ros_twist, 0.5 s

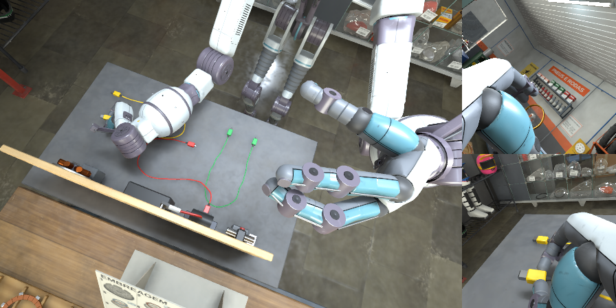R 732 -456 48, 19 -67 -72, -96 -26 -1, 3, tips 23 40 133, 27 72 136, 9 54 83. L 790 142 707, 9 -99 6, -95 -10 -30, 119, tips 21 13 152, 30 -130 154, 6 -130 154. Camera 933 110 935, -33 -9 -94, -48 87 8

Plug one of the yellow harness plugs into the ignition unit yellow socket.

right_twist: {linear: {x: 0.004, y: 0.139, z: 0.043}, angular: {x: 0.08, y: 0.06, z: 0.96}}
right_gripper: {position: 0.000}
right_thumb: {thumb_x: 0.000, thumb_y: 0.012, thumb_z: -0.006}
right_index: {index_x: 0.001, index_y: -0.012, index_z: -0.008}
right_middle: {middle_x: 0.000, middle_y: 0.002, middle_z: -0.006}
left_twist: {linear: {x: 0.000, y: 0.000, z: 0.000}, angular: {x: 0.00, y: 0.00, z: 0.00}}
left_gripper: {position: 0.119}
left_thumb: {thumb_x: 0.000, thumb_y: 0.000, thumb_z: 0.000}
left_index: {index_x: 0.000, index_y: 0.000, index_z: 0.000}
left_middle: {middle_x: 0.000, middle_y: 0.000, middle_z: 0.000}
